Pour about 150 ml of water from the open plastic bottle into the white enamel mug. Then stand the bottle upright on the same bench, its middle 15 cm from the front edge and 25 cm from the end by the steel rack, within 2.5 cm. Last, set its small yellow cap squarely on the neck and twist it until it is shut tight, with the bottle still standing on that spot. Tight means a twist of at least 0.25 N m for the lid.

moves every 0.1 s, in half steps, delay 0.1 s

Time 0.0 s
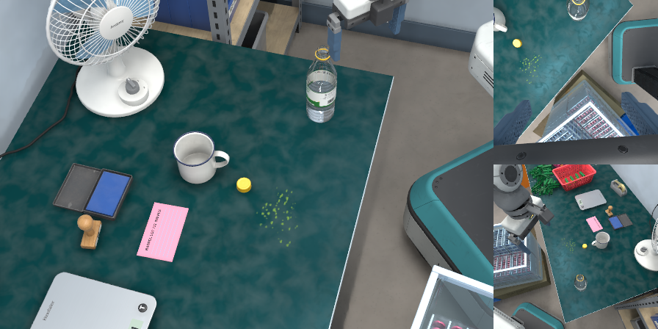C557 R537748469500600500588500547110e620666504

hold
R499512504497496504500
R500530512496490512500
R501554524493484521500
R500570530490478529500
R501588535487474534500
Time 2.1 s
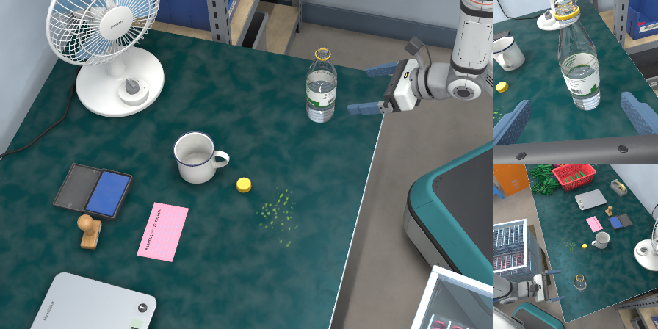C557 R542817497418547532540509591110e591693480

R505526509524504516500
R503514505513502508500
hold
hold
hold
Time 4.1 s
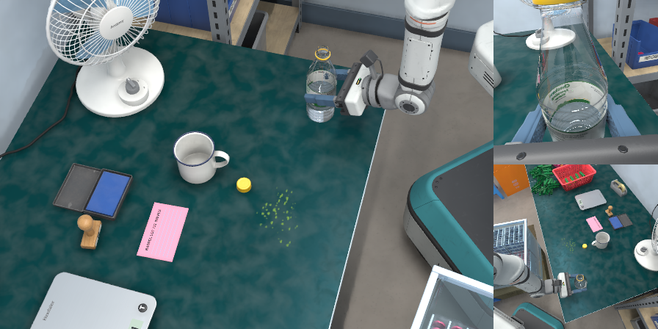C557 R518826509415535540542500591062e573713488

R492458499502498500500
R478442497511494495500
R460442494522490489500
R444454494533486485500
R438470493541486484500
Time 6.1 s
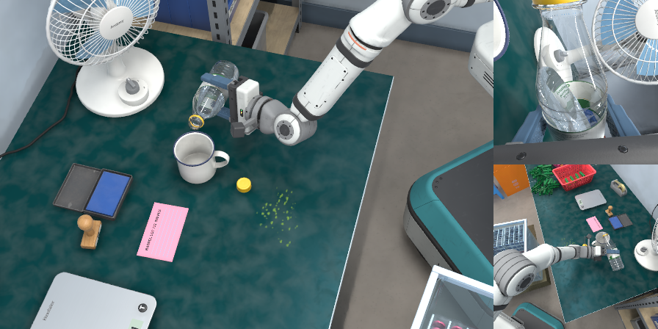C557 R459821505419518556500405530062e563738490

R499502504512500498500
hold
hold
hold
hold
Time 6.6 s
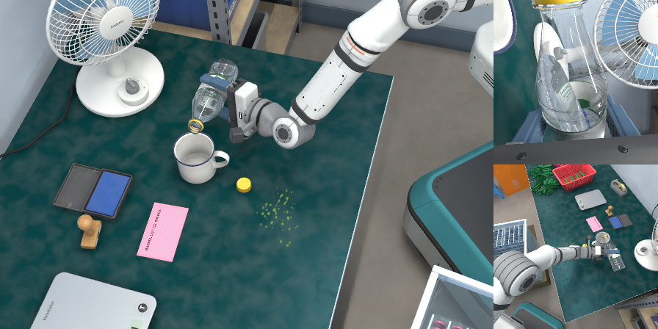C557 R459822506420515557498403523062e563741490

R502498502508500497500
R501496504517500494500
R501492504523500493500
R501488504523500493500
R502488502519500495500
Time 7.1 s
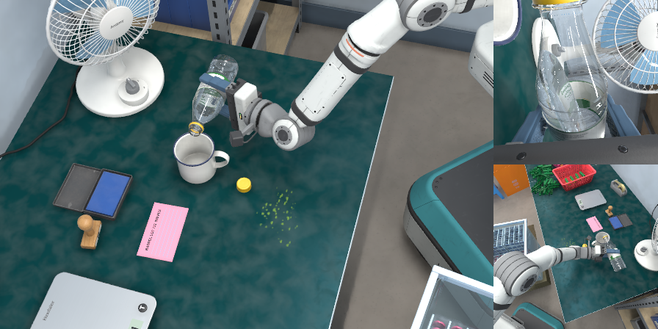C557 R459821506420511559495401512062e563742489

R500486500517500494500
R500486500513500496500
R500488500510500497500
R502492500
R500494500
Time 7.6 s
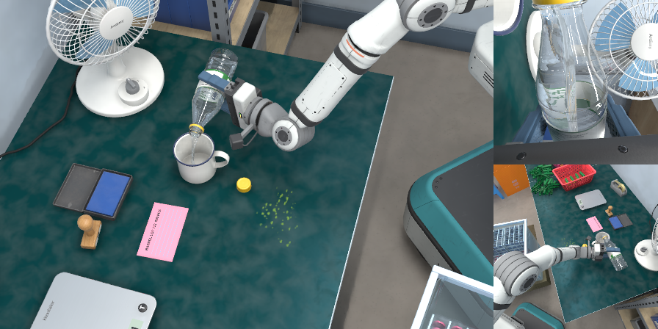C557 R459818507420507560491400499062e563742489

R500494500502500500500
hold
R500496500502500498500
R500496500502500498500
hold
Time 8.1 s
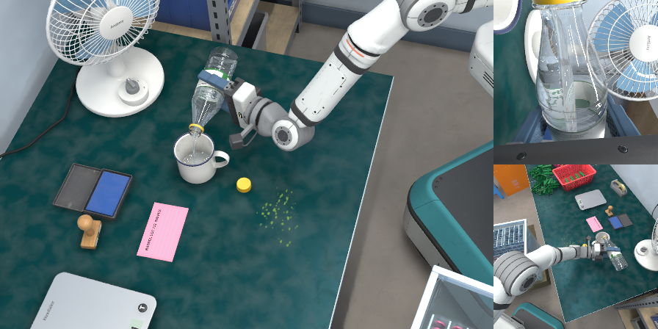C557 R459817507420507560490401498062e563742489

R502496500502500500500
R502496500504500501500
R500496498
R500496498502500498500
R500496500502500498500
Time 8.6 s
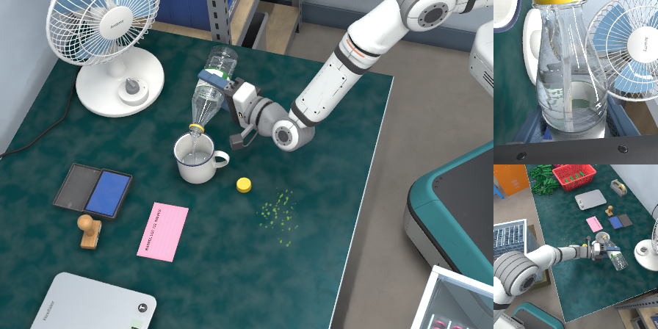C557 R459817506420505560490401496061e563742489

hold
R500496500502500500500
R500496500502500498500
R500494500
R500496500502500500500
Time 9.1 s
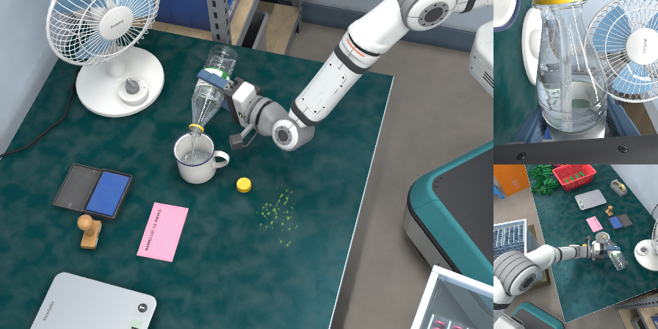C557 R459816506420505560489401494061e563741489

R500496500504500501500
hold
R500496500
R502496500502500498500
R500494500
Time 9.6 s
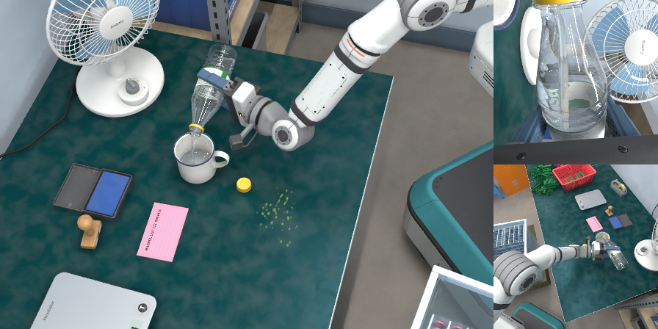C557 R459815506420504560488401491061e563741489

R500496500504500499500
R500496500
hold
R500494498502500500500
hold
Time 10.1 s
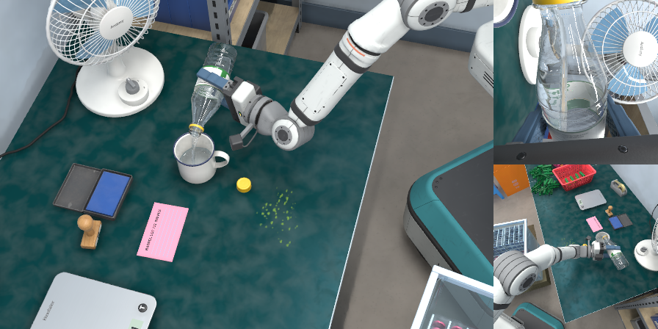C557 R459814506420503561488401489061e563741489

R500496500504500499500
R500496500
R500494500
R500496498502500500500
R502500500500500500504
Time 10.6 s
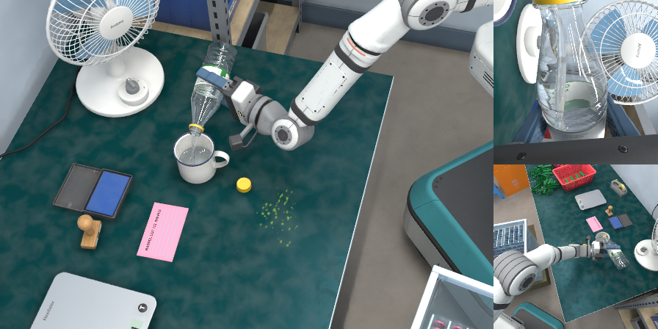C557 R459813506421503561487402487061e563741489

R502510500494500501500
R500516502485500506500
R500528502475500508500
R500536502466500509500
R500538498462500511500
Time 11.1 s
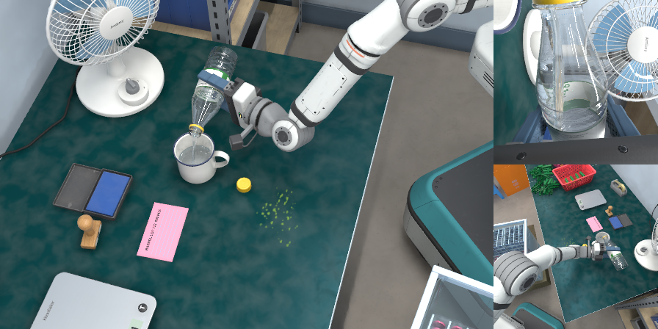C557 R459818506420507560491400499062e563742489

R501534496462500511500
R499522496468500510500
R499510496477500507500
R500504498487500504500
hold
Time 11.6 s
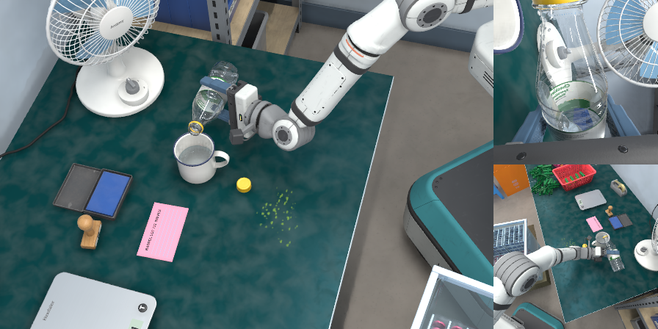C557 R459824505419516557499403526062e563743490

R500500500
hold
R500498500
hold
hold
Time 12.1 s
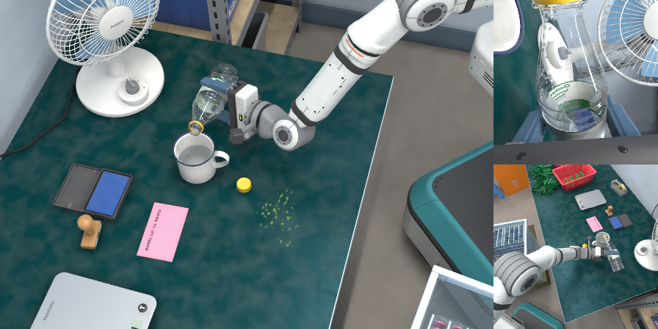C557 R459824505419516557499404527062e563742490

hold
hold
hold
hold
hold
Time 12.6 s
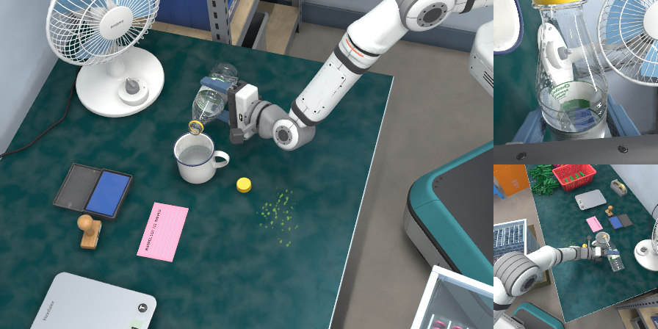C557 R459824505419516557499404527062e563742490

hold
hold
hold
hold
hold
